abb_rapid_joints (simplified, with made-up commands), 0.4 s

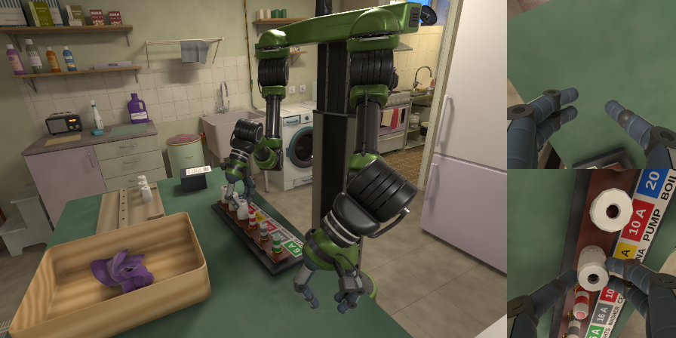R joints -36 15 118 -15 -95 -161, 483 36 99, -1 1 -100, -98 -19 1, 28, tips 0 -23 145, 12 23 146, -12 23 146. L joints 33 34 89 39 -104 125, 598 471 114, 0 0 -100, 77 -63 0, 30, tips 0 24 145, 12 -23 147, -12 -23 147. Torso joints 593. Base. Camera 902 685 529, -55 -74 -38, -78 62 -7
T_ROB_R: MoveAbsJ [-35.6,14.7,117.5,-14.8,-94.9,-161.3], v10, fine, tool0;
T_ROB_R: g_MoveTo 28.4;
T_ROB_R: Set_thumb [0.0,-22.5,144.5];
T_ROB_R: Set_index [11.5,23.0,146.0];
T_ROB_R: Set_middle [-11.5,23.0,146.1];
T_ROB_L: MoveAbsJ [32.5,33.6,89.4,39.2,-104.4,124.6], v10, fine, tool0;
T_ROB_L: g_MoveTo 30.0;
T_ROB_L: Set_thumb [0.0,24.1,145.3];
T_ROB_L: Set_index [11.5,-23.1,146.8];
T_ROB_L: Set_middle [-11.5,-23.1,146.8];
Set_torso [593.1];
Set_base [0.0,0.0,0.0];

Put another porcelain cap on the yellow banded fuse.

T_ROB_R: MoveAbsJ [-39.7,18.0,112.5,-35.6,-105.9,-134.3], v300, fine, tool0;
T_ROB_R: g_MoveTo 13.4;
T_ROB_R: Set_thumb [0.0,-12.5,141.2];
T_ROB_R: Set_index [11.5,14.0,143.6];
T_ROB_R: Set_middle [-11.5,14.2,143.7];
T_ROB_L: Set_thumb [0.0,24.4,146.1];
T_ROB_L: Set_index [11.5,-23.4,146.9];
T_ROB_L: Set_middle [-11.5,-23.4,146.9];
Set_base [0.0,-0.1,0.0];
